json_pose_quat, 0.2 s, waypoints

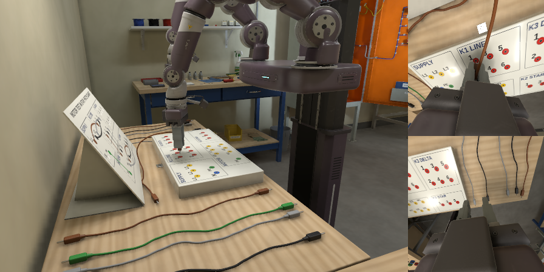R 372 -298 1034, 0 0 -100, 1 -100 0, 30. L 452 39 908, -1 0 -100, -49 -87 0, 12. Base. Camera 635 876 1210, -29 -90 -31, -95 32 -3
{"right": {"position": [0.372, -0.298, 1.034], "rotation": [0.002, 1.000, 0.006, 0.002], "gripper": 0.030}, "left": {"position": [0.452, 0.039, 0.908], "rotation": [0.001, -0.968, 0.252, 0.003], "gripper": 0.012}, "base": [0.000, 0.000, 0.000]}

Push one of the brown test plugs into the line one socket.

{"left": {"position": [0.454, 0.039, 0.898], "rotation": [0.001, -0.968, 0.252, 0.002], "gripper": 0.000}}
